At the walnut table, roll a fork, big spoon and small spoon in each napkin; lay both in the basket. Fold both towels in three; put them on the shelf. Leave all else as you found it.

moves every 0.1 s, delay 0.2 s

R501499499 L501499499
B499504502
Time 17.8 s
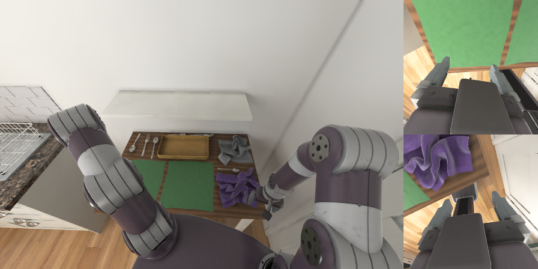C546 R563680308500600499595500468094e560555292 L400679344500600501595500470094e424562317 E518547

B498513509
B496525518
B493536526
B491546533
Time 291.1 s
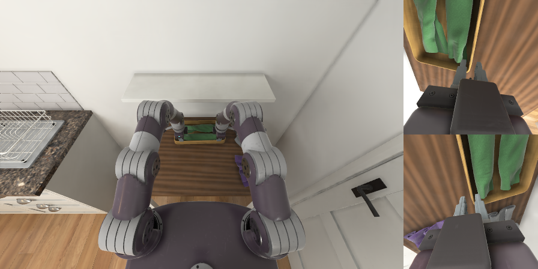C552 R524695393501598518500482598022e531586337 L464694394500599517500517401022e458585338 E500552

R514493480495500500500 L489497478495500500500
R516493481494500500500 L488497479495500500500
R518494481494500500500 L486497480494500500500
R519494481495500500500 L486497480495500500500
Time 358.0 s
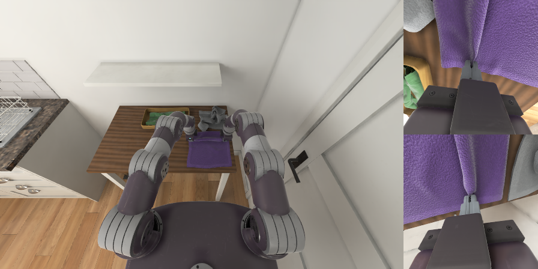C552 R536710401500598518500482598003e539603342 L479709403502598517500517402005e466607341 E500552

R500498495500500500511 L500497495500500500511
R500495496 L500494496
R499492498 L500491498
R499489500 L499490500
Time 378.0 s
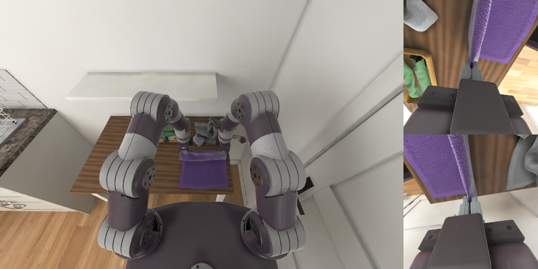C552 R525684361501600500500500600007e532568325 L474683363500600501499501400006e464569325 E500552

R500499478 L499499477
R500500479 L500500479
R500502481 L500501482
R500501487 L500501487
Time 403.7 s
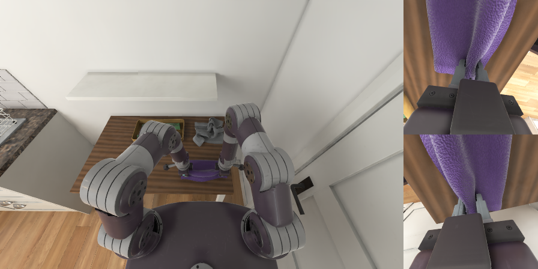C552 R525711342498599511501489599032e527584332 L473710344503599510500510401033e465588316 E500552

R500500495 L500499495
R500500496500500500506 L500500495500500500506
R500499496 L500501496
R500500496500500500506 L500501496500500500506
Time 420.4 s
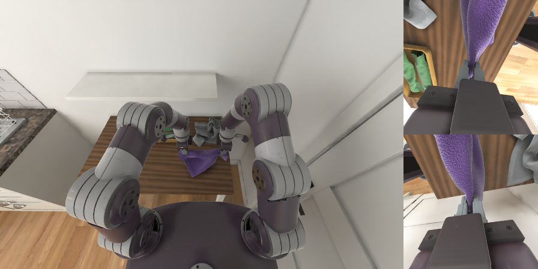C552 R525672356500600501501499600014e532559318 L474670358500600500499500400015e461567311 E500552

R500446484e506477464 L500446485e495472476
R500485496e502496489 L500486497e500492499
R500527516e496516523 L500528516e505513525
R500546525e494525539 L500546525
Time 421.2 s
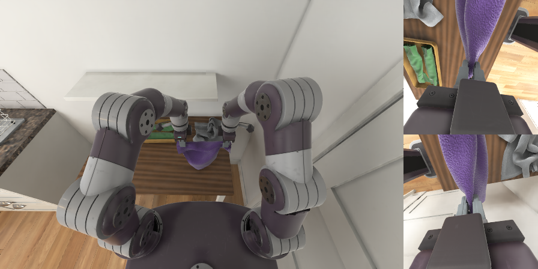C552 R525653351500600500501500600014e535548302 L474652353500600499499499400015e459554300 E500552

Re499501503
R500503509 L500503509
hold
hold
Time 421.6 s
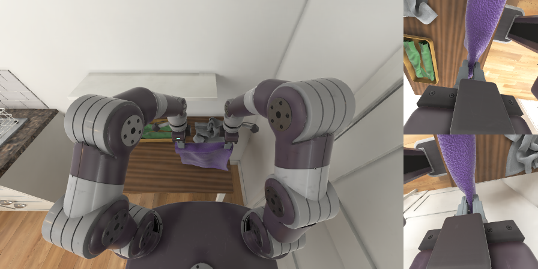C551 R525645348500600501501499600014e536542298 L474644350500600500499500400015e458548296 E500552

hold
hold
R500499498 L500499498
R500499499 L500499499
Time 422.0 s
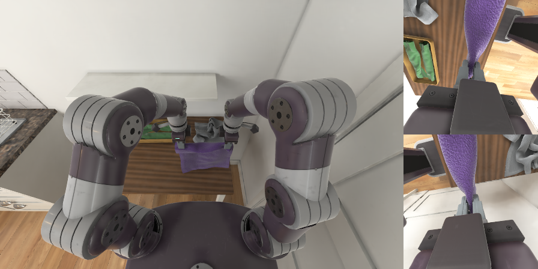C552 R525645347500600500501500600014e536542296 L474644349500600500499500400015e457548294 E500552

R500499498 L500498497
R500498497
hold
hold
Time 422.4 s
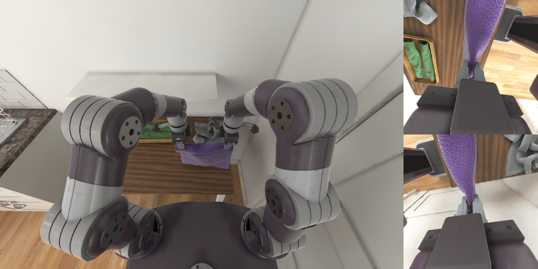C552 R525645346500600500501500600014e536542295 L474644348500600500499500400015e457548293 E500552

hold
hold
hold
hold
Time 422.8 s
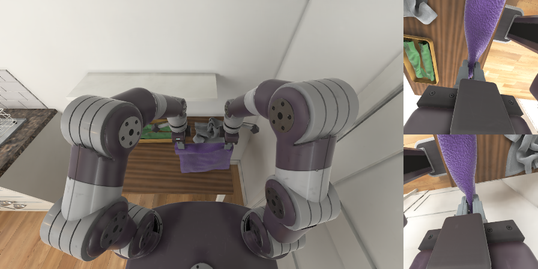C552 R525645346500600500501500600014e536542295 L474644348500600500499500400015e457548293 E500552

hold
hold
hold
hold
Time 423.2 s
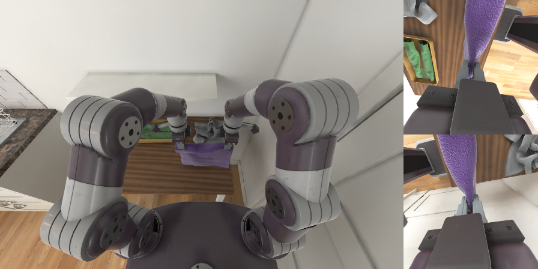C552 R525645346500600500501500600014e536542295 L474644348500600500499500400015e457548293 E500552

hold
hold
hold
hold
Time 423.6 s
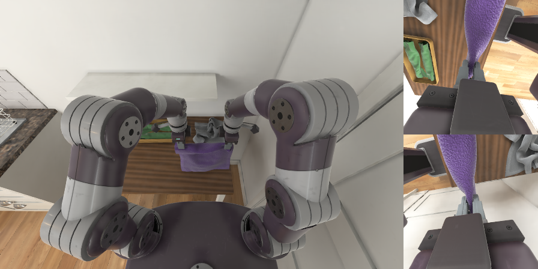C552 R525645346500600500501500600014e536542295 L474644348500600500499500400015e457548293 E500552

hold
hold
hold
hold
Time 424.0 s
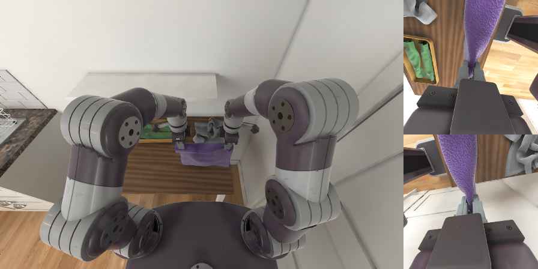C552 R525645346500600500501500600014e536542295 L474644348500600500499500400015e457548293 E500552

hold
hold
hold
hold
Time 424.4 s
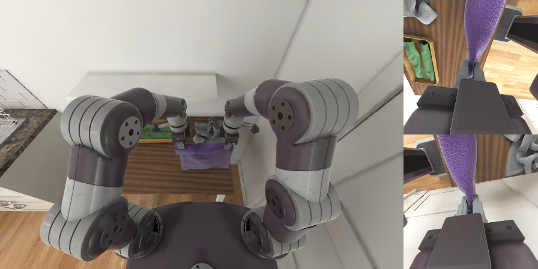C552 R525645346500600500501500600014e536542295 L474644348500600500499500400015e457548293 E500552

hold
hold
hold
hold
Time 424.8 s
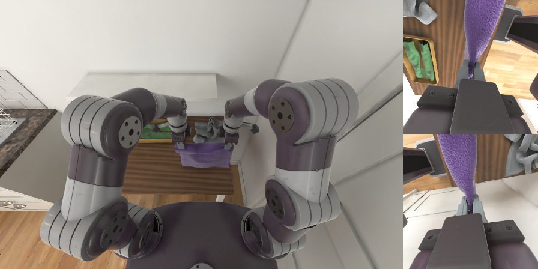C552 R525645346500600500501500600014e536542295 L474644348500600500499500400015e457548293 E500552

hold
hold
hold
hold
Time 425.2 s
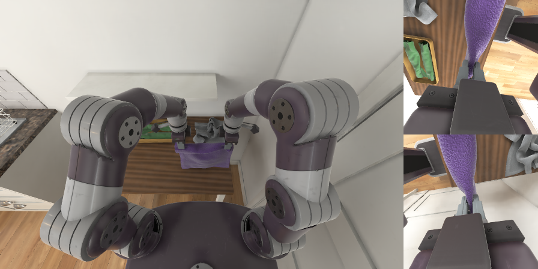C552 R525645346500600500501500600014e536542295 L474644348500600500499500400015e457548293 E500552

hold
hold
hold
hold
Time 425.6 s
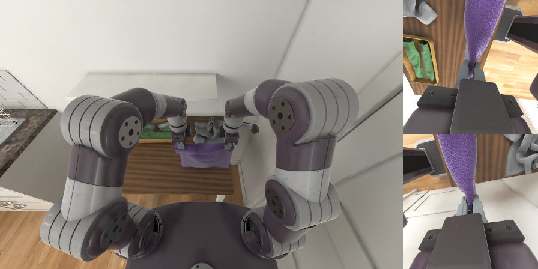C552 R525645346500600500501500600014e536542295 L474644348500600500499500400015e457548293 E500552

hold
hold
hold
hold
hold
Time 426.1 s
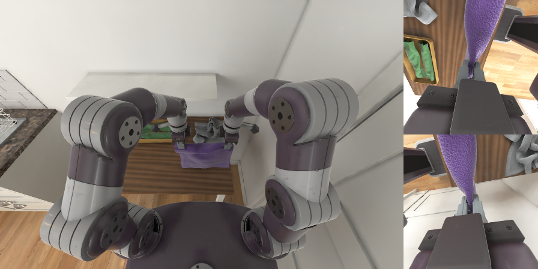C552 R525645346500600500501500600014e536542295 L474644348500600500499500400015e457548293 E500552

hold
hold
hold
hold
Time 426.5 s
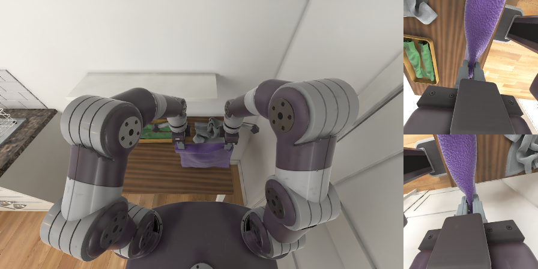C552 R525645346500600500501500600014e536542295 L474644348500600500499500400015e457548293 E500552

hold
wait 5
R500499498500500500505 L500499499500500500505
hold
L500499499501500500505
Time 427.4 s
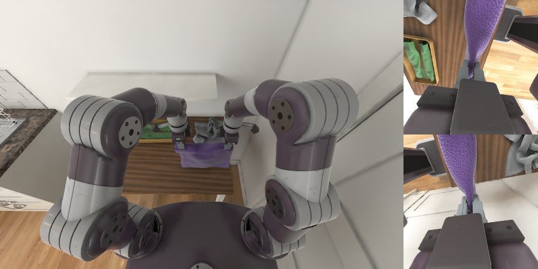C552 R525645346500600500501500600014e536542295 L474644348500600500499500400015e457548293 E500552

R500499499500500500505
L500499498500500500500
hold
hold
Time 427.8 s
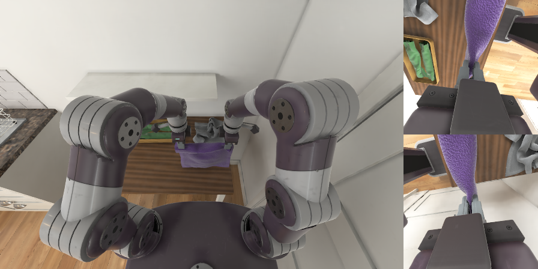C552 R525645346500600500501500600011e536542295 L474644348500600501499501400013e457548293 E500552

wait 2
R500500500 L500500500
R500501501 L500500502
R500500502 L499500502
hold
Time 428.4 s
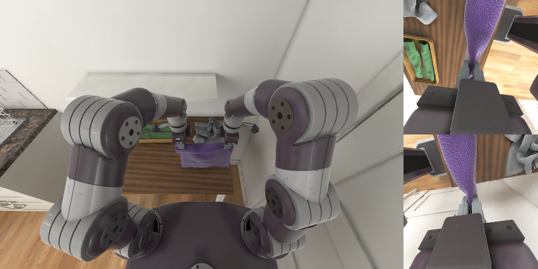C552 R525645347500600500501500600011e536542295 L474644348500600500499500400013e457548293 E500552

L500500499
hold
hold
B498500500
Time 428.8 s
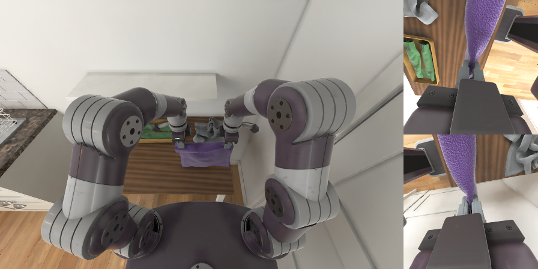C552 R525645347500600500501500600011e536542296 L474644349500600500499500400013e457548294 E500552

B490499500
B476499500
R500498495 B462498500
B452497500
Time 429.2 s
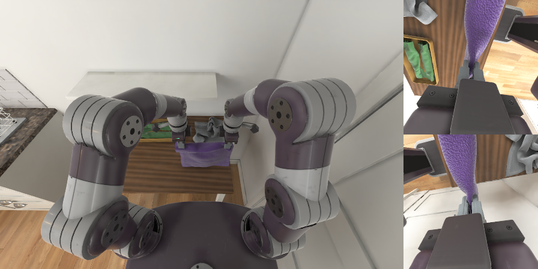C552 R525646346500600500501500600011e536542295 L474645348500600499499499400013e458548293 E500552

R500497493501500500505 B445497499
B441497499
B441497500
R500501503 B445497500
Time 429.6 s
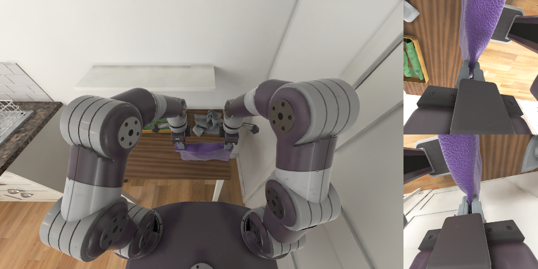C552 R525645346500600501501499600010e536542299 L474644348500600500499500400013e457548297 E500552

B452497500
B463498500
B475499500
B489500499
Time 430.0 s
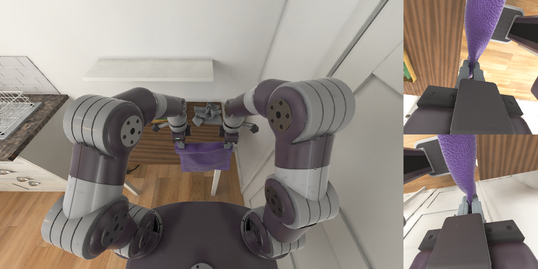C551 R525645348500600501501499600010e536542299 L474644350500600500499500400013e457548298 E500552

hold
hold
hold
hold
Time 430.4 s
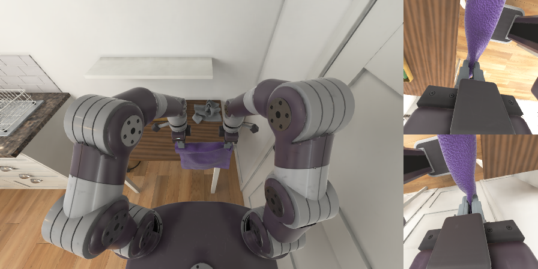C552 R525645347500600500501500600010e536542297 L474644349500600500499500400013e458548295 E500552

hold
hold
hold
hold
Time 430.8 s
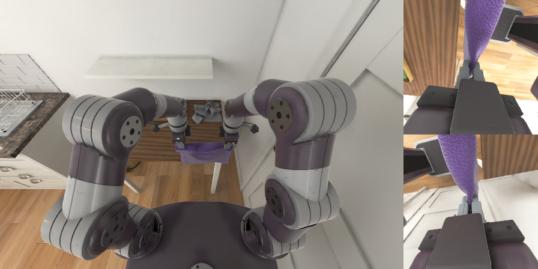C552 R525645347500600500501500600010e536542296 L474644349500600500499500400013e457548294 E500552

hold
hold
hold
hold
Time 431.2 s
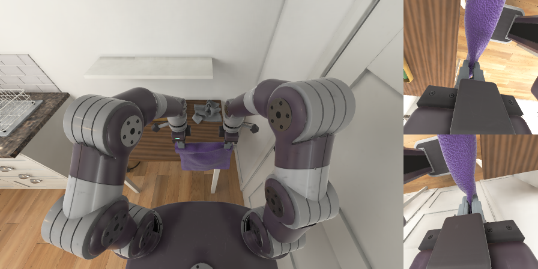C552 R525646347500600500501500600010e536542296 L474644349500600500499500400013e457548294 E500552

hold
hold
hold
hold
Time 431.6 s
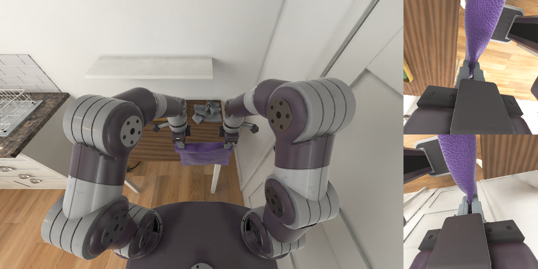C552 R525645347500600500501500600010e536542296 L474644349500600500499500400013e457548294 E500552

hold
hold
hold
hold
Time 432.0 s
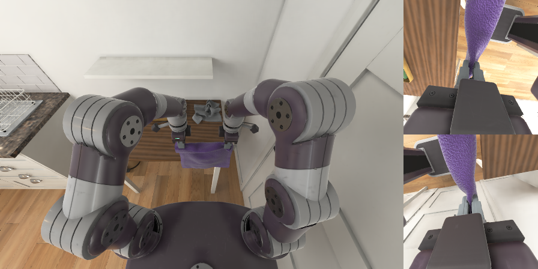C552 R525645347500600500501500600010e536542296 L474644349500600500499500400013e457548294 E500552

hold
hold
hold
hold
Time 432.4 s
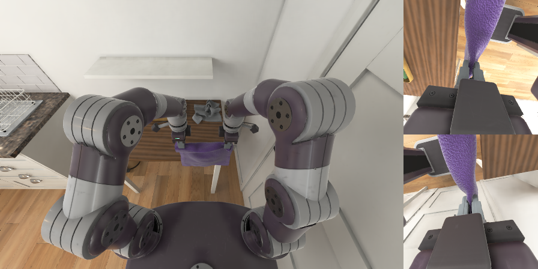C552 R525646347500600500501500600010e536542296 L474644349500600500499500400013e457548294 E500552

hold
hold
hold
hold
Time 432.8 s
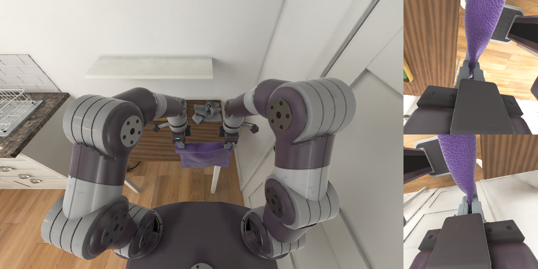C552 R525645347500600500501500600010e536542296 L474644349500600500499500400013e457548294 E500552

hold
hold
hold
hold
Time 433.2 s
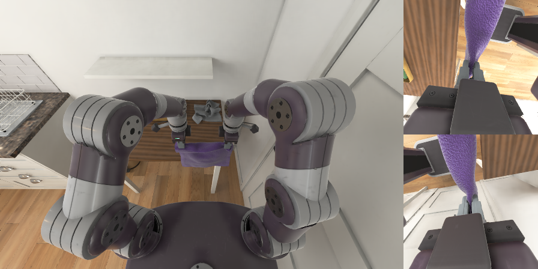C552 R525645347500600500501500600010e536542296 L474644349500600500499500400013e457548294 E500552

hold
hold
hold
hold
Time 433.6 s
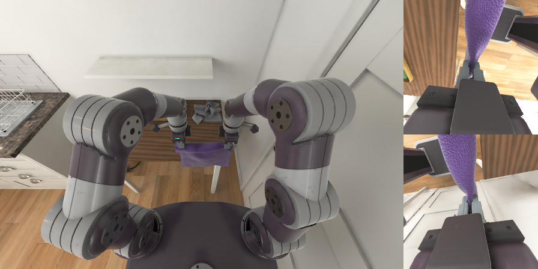C552 R525645347500600500501500600010e536542296 L474644349500600500499500400013e457548294 E500552

hold
hold
hold
hold
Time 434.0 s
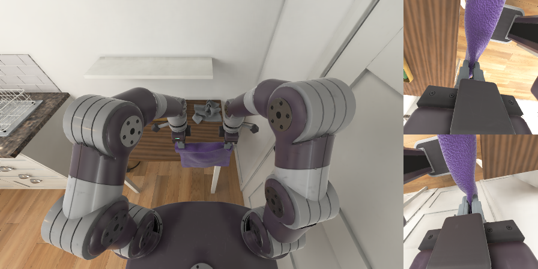C552 R525645347500600500501500600010e536542296 L474644349500600500499500400013e457548294 E500552

hold
hold
hold
hold
